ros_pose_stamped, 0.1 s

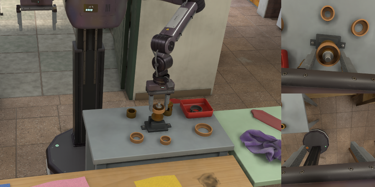R 448 -284 439, 0 0 -100, 0 -100 0, 110. L 557 192 105, 9 0 -100, 0 -100 0, 56. Base. Camera 1930 -336 1094, -80 26 -53, 26 96 8
right_pose: {position: {x: 0.4477, y: -0.2838, z: 0.4393}, orientation: {x: -1.000, y: 0.000, z: 0.001, w: 0.001}}
right_gripper: {position: 0.1100}
left_pose: {position: {x: 0.5568, y: 0.1924, z: 0.1046}, orientation: {x: -0.999, y: 0.001, z: -0.045, w: 0.001}}
left_gripper: {position: 0.0555}
base: {forward: 0.0000, left: 0.0000, turn_left: 0.000}

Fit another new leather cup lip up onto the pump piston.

right_pose: {position: {x: 0.4479, y: -0.2838, z: 0.4391}, orientation: {x: -1.000, y: 0.000, z: 0.001, w: 0.001}}
left_pose: {position: {x: 0.5568, y: 0.1929, z: 0.0896}, orientation: {x: -0.999, y: 0.001, z: -0.044, w: 0.000}}
left_gripper: {position: 0.0505}
base: {forward: 0.0000, left: 0.0001, turn_left: 0.000}
